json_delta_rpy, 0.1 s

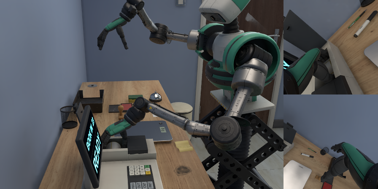R 556 -105 421, 0 0 -100, 100 0 0, 96, tips 15 -12 123, 21 106 124, 4 106 125, -13 107 122, -28 104 102. L 566 172 54, 10 13 -99, -99 1 -10, 60, tips 15 -10 125, 21 -84 126, 4 -84 126, -13 -84 122, -28 -86 109. Camera 535 1142 626, -8 -94 -33, -100 9 0

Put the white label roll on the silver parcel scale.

{"left": {"grip": 0.60, "thumb": {"thumb_x": 0.9, "thumb_y": -0.6, "thumb_z": -1.0}, "index": {"index_x": 0.0, "index_y": 1.1, "index_z": -1.0}, "middle": {"middle_x": -0.1, "middle_y": 0.2, "middle_z": -0.9}}}
